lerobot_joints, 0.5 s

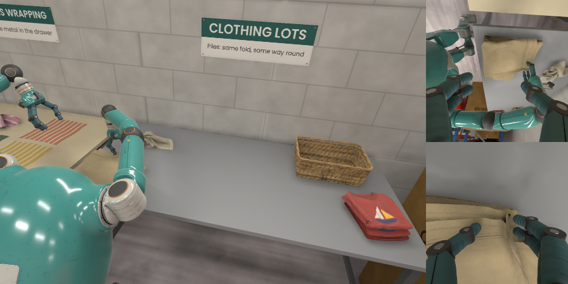R joints 129 8 -82 37 -83 95 -45, 576 104 63, -1 -11 -99, 18 -98 11, 52, tips 0 -35 145, 12 34 147, -12 34 147. L joints 131 107 -69 104 -40 98 41, 399 300 300, 1 -50 -87, 100 1 0, 79, tips 0 49 145, 12 -47 146, -12 -48 146. Torso joints 358. Base. Camera -400 -606 828, 83 18 -52, 23 -97 4
{"right_j1.pos": 128.6, "right_j2.pos": 8.4, "right_j3.pos": -81.9, "right_j4.pos": 37.0, "right_j5.pos": -83.3, "right_j6.pos": 95.4, "right_j7.pos": -44.8, "right_grip.pos": 41, "right_thumb_x.pos": 0.0, "right_thumb_y.pos": -35.0, "right_thumb_z.pos": 145.4, "right_index_x.pos": 11.5, "right_index_y.pos": 34.2, "right_index_z.pos": 146.8, "right_middle_x.pos": -11.5, "right_middle_y.pos": 34.1, "right_middle_z.pos": 146.5, "left_j1.pos": 131.3, "left_j2.pos": 107.3, "left_j3.pos": -69.1, "left_j4.pos": 103.8, "left_j5.pos": -40.5, "left_j6.pos": 97.9, "left_j7.pos": 40.6, "left_grip.pos": 63, "left_thumb_x.pos": 0.0, "left_thumb_y.pos": 48.6, "left_thumb_z.pos": 145.4, "left_index_x.pos": 11.5, "left_index_y.pos": -47.5, "left_index_z.pos": 146.3, "left_middle_x.pos": -11.5, "left_middle_y.pos": -47.7, "left_middle_z.pos": 146.5, "t1.pos": 357.7, "forward.pos": 0.0, "left.pos": 0.0, "turn_left.pos": 0.0}

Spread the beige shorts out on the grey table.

{"right_j1.pos": 128.6, "right_j2.pos": 8.5, "right_j3.pos": -81.8, "right_j4.pos": 37.1, "right_j5.pos": -83.3, "right_j6.pos": 95.4, "right_j7.pos": -44.8, "right_grip.pos": 27, "right_thumb_x.pos": 0.0, "right_thumb_y.pos": -25.6, "right_thumb_z.pos": 145.5, "right_index_x.pos": 11.5, "right_index_y.pos": 23.7, "right_index_z.pos": 146.9, "right_middle_x.pos": -11.5, "right_middle_y.pos": 24.9, "right_middle_z.pos": 146.6, "left_j1.pos": 131.3, "left_j2.pos": 107.3, "left_j3.pos": -69.1, "left_j4.pos": 103.8, "left_j5.pos": -40.5, "left_j6.pos": 97.9, "left_j7.pos": 40.6, "left_grip.pos": 63, "left_thumb_x.pos": 0.0, "left_thumb_y.pos": 48.9, "left_thumb_z.pos": 145.4, "left_index_x.pos": 11.5, "left_index_y.pos": -47.5, "left_index_z.pos": 146.2, "left_middle_x.pos": -11.5, "left_middle_y.pos": -47.9, "left_middle_z.pos": 146.3, "t1.pos": 357.7, "forward.pos": 0.0, "left.pos": 0.0, "turn_left.pos": 0.0}
